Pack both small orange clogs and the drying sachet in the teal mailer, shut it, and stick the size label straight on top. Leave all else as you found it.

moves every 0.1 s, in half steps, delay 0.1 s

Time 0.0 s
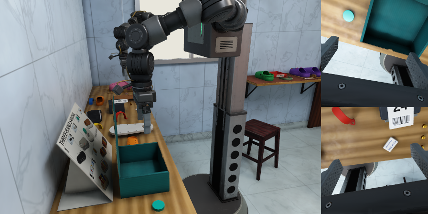C520 R436589636500600500473500596110e460494686 L483587433500600500473500596110e537488432

hold
R500504500 L500504500
R500512500e500512500 L500512500e500512500
R500524500e500526500 L500524500e500526500
R500538500e500540500 L500538500e500540500
R500550500e500548500 L500550500e500546500
R500560500e498556499 L500560500e497556501
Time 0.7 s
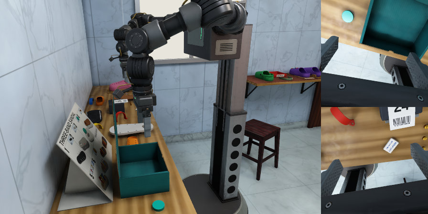C520 R436594636500600500473500596110e460501686 L483592433500600500473500596110e537495432

R500556500e500552500 L500554500e500552500
R500552500e500550500 L500552500e500552500
R500548500e500548500 L500548500e500548500
R502548501e500548500 L502548501e500548500
R500542500e502544501 L500542500e500544500
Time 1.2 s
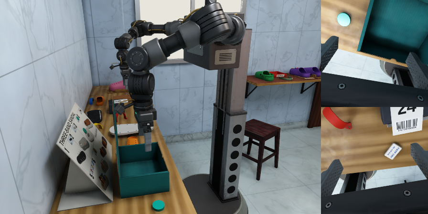C520 R436608636500600500473500596110e460513686 L483606433500600500473500596110e537508432

R500546500e500548500 L500546500e500548500
R500544500e502546501 L500544500e500546500
R502548501e500548500 L500546500e500548500
R500544500e500544500 L500544500e500544500
R502542501e500542500 L502542501e500542500
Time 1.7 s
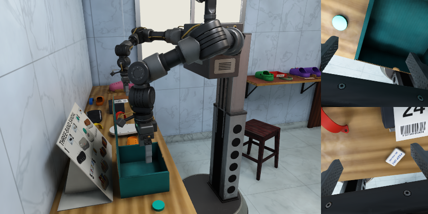C520 R437619636500600500473500596110e460524686 L483617433500600500473500596110e537519432

R500538500e500540500 L500540500e500540500
R500538500e500540500 L500538500e500540500
R500540500e500540500 L500540500e500540500
R500536500e502538501 L500536500e503538499
R500526500e501532503 L500526500e502532501
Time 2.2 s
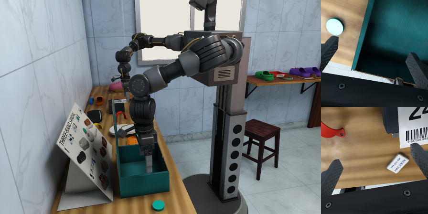C520 R436629636500600500473500596110e460534686 L483627433500600500473500596110e537529432

L500512500
hold
R500500500
hold
hold
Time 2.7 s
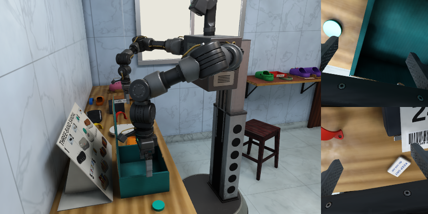C520 R437631636500600500473500596110e460536686 L483629433500600500473500596110e537531432

L500502500
R505502504500496500478 L504498506500504500482
R513504515498490504500 L509490524499512497500e506504496
R525508527496480505500 L516482542500524496500e509500495
R536510541495470506500 L520474562500534496500
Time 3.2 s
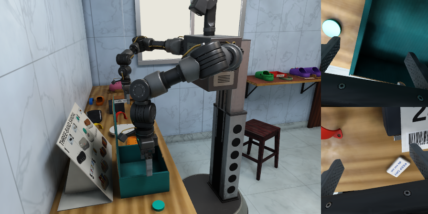C520 R438631638499600499469500595092e462537690 L484628435501600500478500597092e538531432

R542512548494464508500 L524468573499540493500
R545514550493462510500 L524464577499542493500e489468510
R545514550491462509500 L526464578499542493500e482462516
R544514549492464507500 L527466576499542493500
R544514547492464507500 L525468575500540491500
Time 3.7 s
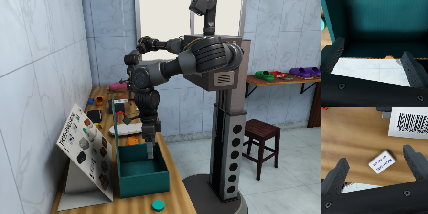C520 R448634649493599492442502581088e475539707 L490620453505600498511502599092e536524434

R544514547493462510500 L523470574500542491500
R544512547493462510500 L518474572500542491500
R544512547494462508500 L509480570499542493500
R542512543494466508500 L498488567498542495500
R532510535495472506500 L486498564496542494500
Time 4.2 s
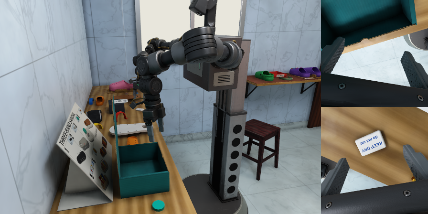C520 R459638660489598484419501559088e492543722 L494614470510599494545501589092e527519440

R522508523496482505500 L476506562496542494500e432490557
R510504511 L464516558496542494500e426498565
L455524554495540496500e430502565
R498500499500498500500 L445530552495542496500
L443534551495542496500
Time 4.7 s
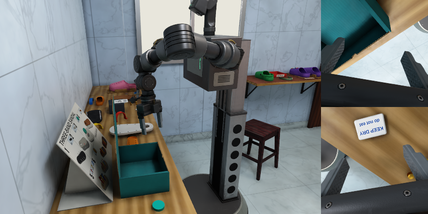C520 R462639665488597480414500550088e499544725 L486617485511598486573502568092e510519456

R500498500500500500500 L442534550495542497500
L442534550495540497500
L441532552495542497500
L441534552493542497500
L442534550495542497500
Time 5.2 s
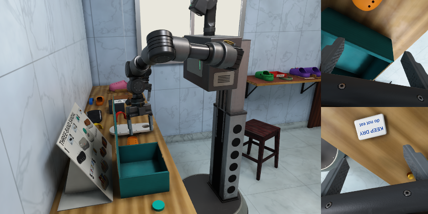C520 R462639665489597480413500550088e499544725 L472625497508597478592501538092e495524474

L445532547495538497500
L456524539496530498500
L470516528496522498500
L483508512
hold
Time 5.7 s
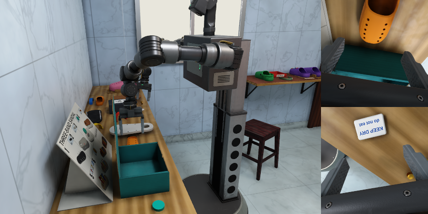C520 R462639665489597480413500550088e499544725 L461631506504596472599499513092e489529488

hold
hold
hold
L499512517500500500496e494504517
L498528532
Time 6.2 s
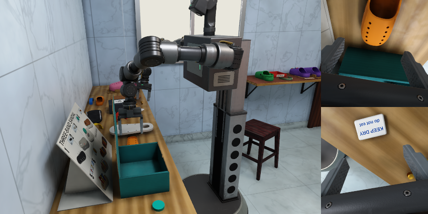C520 R462639665489597480413500550088e499544725 L460631507504596473599500513092e489529489

L498552543
L497570540
L499572522
L500566500
L501550487
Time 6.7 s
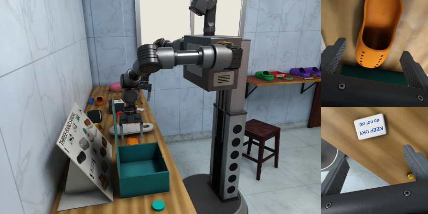C520 R462639665489597480413500550088e499544725 L460645514504596472599499513088e486541497

L503538488
L501520494501502503500
hold
hold
L500500500500500500460
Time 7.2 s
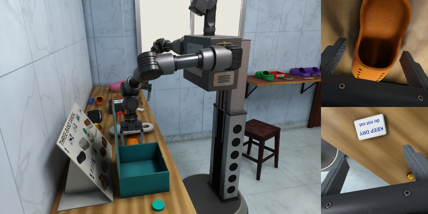C520 R462639665489597480413500550088e499544725 L460652513503596473599500512088e486545496

L501500498500500500460
L501500498500500500460
L500500500500500500460
L500498500500500500469
hold
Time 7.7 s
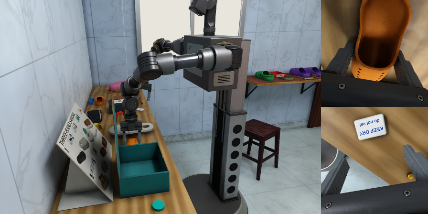C520 R462639665489597480413500550088e499544725 L460652513503596473599500512057e486545496

hold
hold
hold
hold
hold
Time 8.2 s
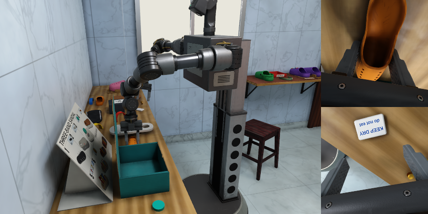C520 R462639665489597480413500550088e499544725 L460652512503596473599500512044e486545496

hold
L499476506500500500495
L499450513e497456505
L499420511
L501404503
L503388493500502500500
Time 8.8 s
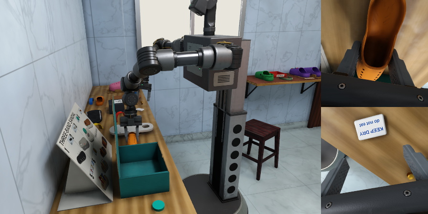C520 R462639665489597480413500550088e499543725 L460641514503596473599500512043e487534495

L508382482501508498500
L517388468501518498500
L522398457498528499500e536410451
L528410449498536499500e544416443
L530418445500540500500e550422439
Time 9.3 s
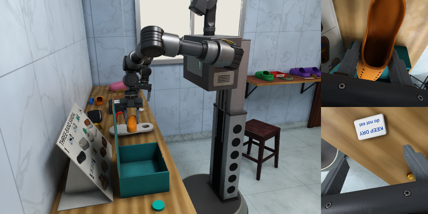C520 R462639665489597480413500550088e499543725 L463615508499596472600501498043e494513484

L530424444501542498500
L530426444501542498500
L532428444498542499500
L531432446500542500500
R500500500 L531444446500542500500
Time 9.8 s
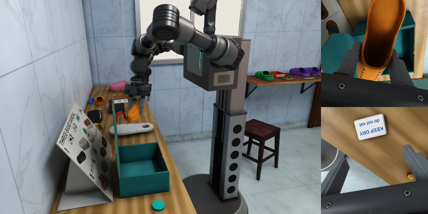C520 R462639665489597480413500550088e499543725 L470596494490596474593500463043e509498468

L531458446500542500500
L532480444498542499500
L532498444498542499500
L533518443500542500500e564518433
L532534444501540498500
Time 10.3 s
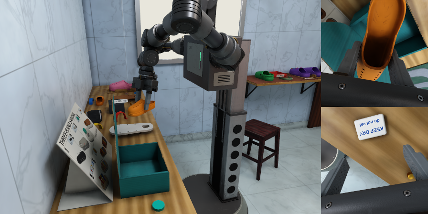C520 R462639665489597480413500550088e498543725 L478590481481596479574500433043e526497451

L533550443500540500500
L532562444500542500500
L535572443500542500500e566586423
L535572443500542500500e572590430
L535570443500542500500e580594436
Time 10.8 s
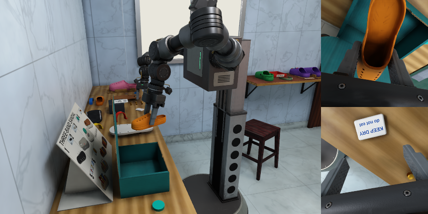C520 R462639665489597480413500550088e499544725 L486604468476596487547500412043e541513434

L533568447500542500500e582588445
L529556456500534500500
L522542466499526502500
L512522484499514502500
hold
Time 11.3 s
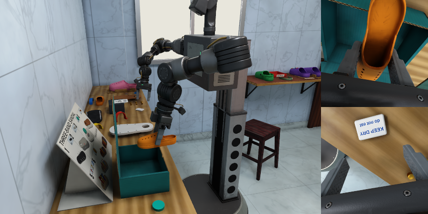C520 R462639664489597480413500550088e498543725 L493618457473596494520500402043e556528425

hold
hold
hold
L474504512
L447508529
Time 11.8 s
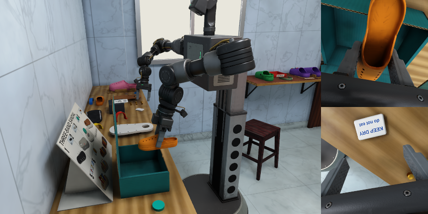C520 R462639665489597480413500550088e498543725 L493618457473596494519500402043e554528426

L417512547
L407518554
L419542546
L449568529e429532534
L477590511
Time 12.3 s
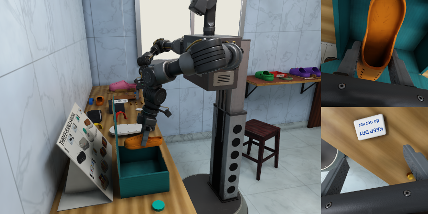C520 R462639665489597480413500550088e498543725 L474624467473596494519500402043e532530435

L493596501
L501596498
L503586499
L503566499
L502546501500500500522
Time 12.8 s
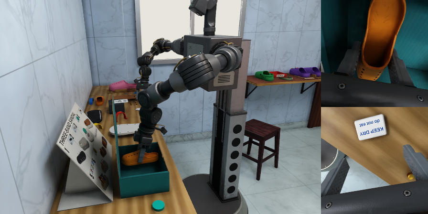C520 R462639664489597480413500550088e499544725 L473646468473596495520500402043e527544437

L502524501
hold
L501500498
hold
hold
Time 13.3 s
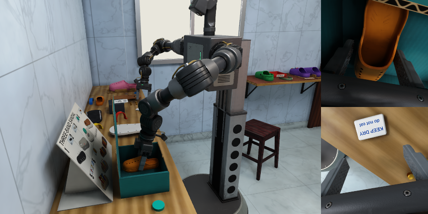C520 R462639665489597480413500550088e499544725 L473651468473596495519500402065e527546437

hold
hold
R502500501 L500476500
R504500502 L500450500
L497418501e510444493
L501404503500502500500e511430494
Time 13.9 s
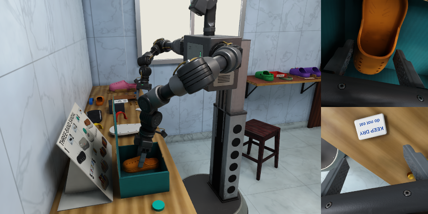C520 R463639665489597480413500550088e499544725 L473642468473596495519500402065e528541436

L507394508500506496500e510426498
L516396514498512490500
L521412525499522484500
L531434534498530479500
L535450538498532475500
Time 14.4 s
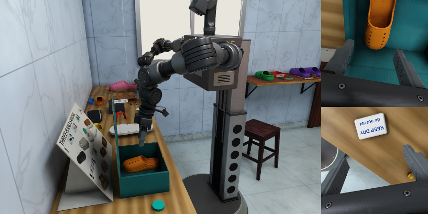C520 R463639665489597480413500550088e499543725 L477620472480598497506498400065e530525437

L535454538498532475500
L535454538498534475500
L535454538497534477500
L535454538497534477500
L534456536497532477500e475456535
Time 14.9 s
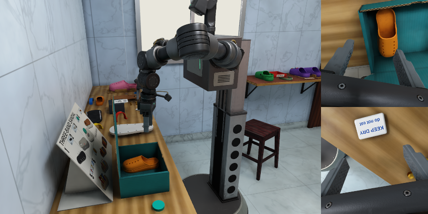C520 R463639665489597480413500550088e499543725 L485609481499600498478497403065e524515443

L527462528498526479500e479462530
L519472520500518485500e487470523
L512486512500510491500e492486512
hold
hold
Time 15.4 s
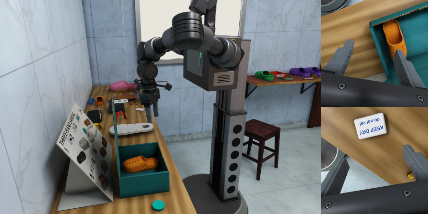C520 R463639665489597480413500550088e499544726 L490603486510599496464500407065e521509448

hold
hold
R491506485500500500497 L500500500
R482516467
R473534454
R472550452500498500500e431512453
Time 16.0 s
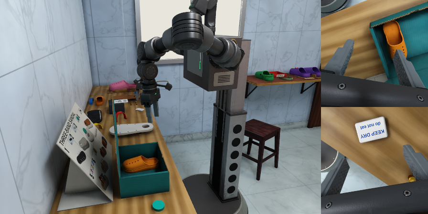C520 R460641661488597480413500550085e492545722 L490603486510599496464500407065e521509448

R477556463500498500500
R488554479
R497544492
R500534496
R499518497
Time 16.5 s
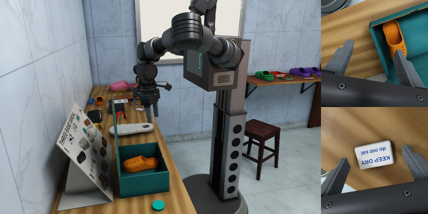C520 R457653655489597481413500549085e483549714 L490603486510599496464500407065e521509448

hold
hold
R500500500500500500469
hold
hold
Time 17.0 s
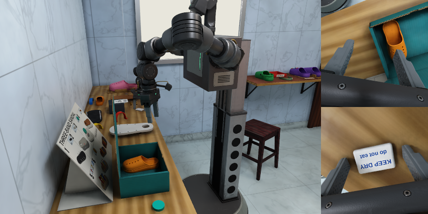C520 R456655654489597480413500549076e483549714 L490603486510599496464500407065e521509448

hold
hold
hold
hold
R500500500500500500497
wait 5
R503476503
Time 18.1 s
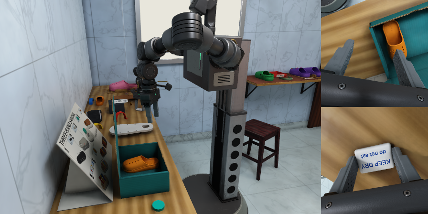C520 R456655654489597480413500549056e483549714 L490603486510599496464500407065e521509448

R505452509
R504426506
R502412501
R497400492
R491398481e500456500 Le501500498
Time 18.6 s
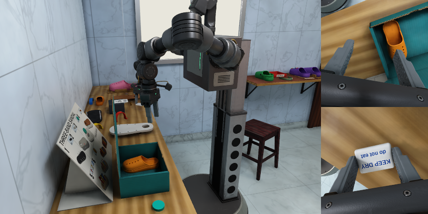C520 R457640655489597480413500549056e488543719 L490603486510599496464500407065e521509448

R480412453500502500500
R470434427
R464460406501502498500
R458476395501502498500
R457486392
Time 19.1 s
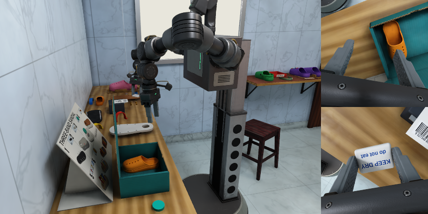C520 R451623640489597481414500550056e474535706 L490603486510599496464500407065e521509448

R459488393500502500500e422480396
R461488394499504502500e433480401
R459488393
R459488393
R458488395500502500500
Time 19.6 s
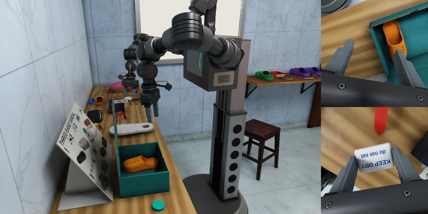C520 R441620614488597481415500552056e458531681 L490603486510599496464500407065e521509448

R460488396
R461488398500504500500
R468490417e478490413
R477492439
R486494469
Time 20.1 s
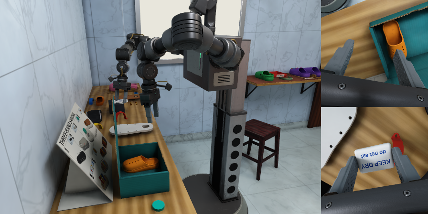C520 R432618591488598482416500554056e451529659 L490603486510599496464500407065e521509448

R496498489
hold
hold
hold
B498500504
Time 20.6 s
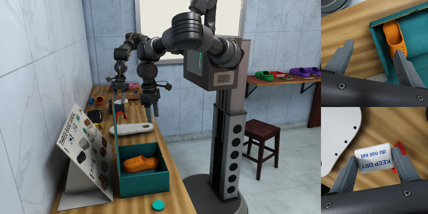C520 R431617589488598481416500554056e451529658 L490603486510599496464500407065e521509448

R500500500 B491500515
B482500531
R505496498 L507498499 B473499547
L511496496 B465498560
R507494494 B460497569
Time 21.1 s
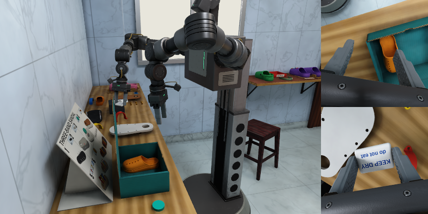C520 R438618577490598480411500546056e452529645 L507603480510599497474500404065e548509445

L505498498 B457497572
B458497570
B460498566
B465498558
B471499548
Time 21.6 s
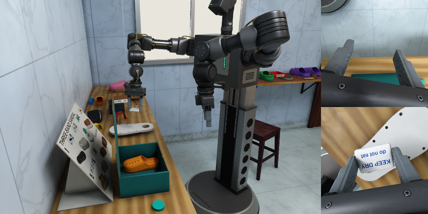C520 R466617550495598478402500522056e461529620 L557603474510599500499500400065e603509450

R497502501 B480499533
L494502499 B490500517
B502500510
R492504503 L490502502 B514500519
R495504497 L495502497 B526500538
